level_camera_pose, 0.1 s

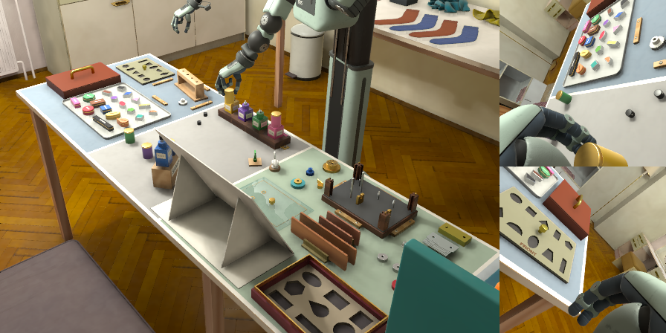R -302 826 2328, -9 100 -2, -93 -9 -34, 24, tips 12 21 105, 20 57 106, 5 58 106, -8 34 55. L -68 793 1641, 0 100 -2, 100 0 6, 26, tips 13 -19 104, 20 -58 105, 5 -58 105, -9 -36 48. Base. Camera 942, 0 56 83, 100 0 0
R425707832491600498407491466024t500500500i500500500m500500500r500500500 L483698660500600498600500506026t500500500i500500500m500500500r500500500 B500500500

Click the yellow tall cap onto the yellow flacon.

R425707832491600498407491466025 L483695672500600497600500503012t501486496i499506499m500508497
